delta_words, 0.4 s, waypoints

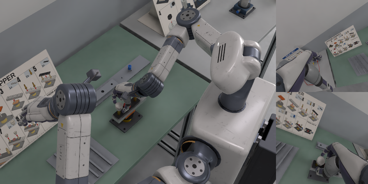R 4 1291 1011, -17 98 -12, -63 -1 77, 26, tips 15 18 124, 15 75 125, 6 43 72, -10 40 63, -21 39 57. L -177 887 619, 0 100 0, 87 0 -49, 96, tips 15 12 123, 21 -106 124, 4 -106 125, -13 -107 122, -28 -104 102. Base. Camera 1435, 5 76 64, 100 -6 0

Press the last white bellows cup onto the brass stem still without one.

R up 12 tipnear 1t500499500i500500500m500500501r500500502l500500502 B500500500
